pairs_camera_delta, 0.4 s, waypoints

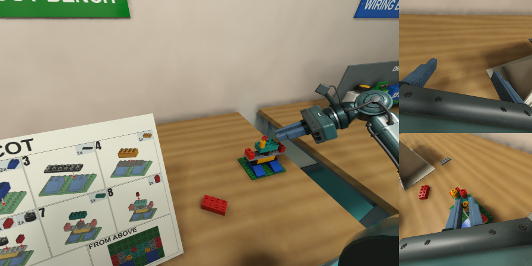R 242 6 494, -82 34 46, 22 -55 81, 14. L -613 166 209, 10 1 99, 99 8 -10, 110. Base. Camera 414, 0 -82 -57

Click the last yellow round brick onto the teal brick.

R: position x=-3 y=+6 z=+3 grip=-13 | base forward=+0 left=+0 turn_left=+0.0
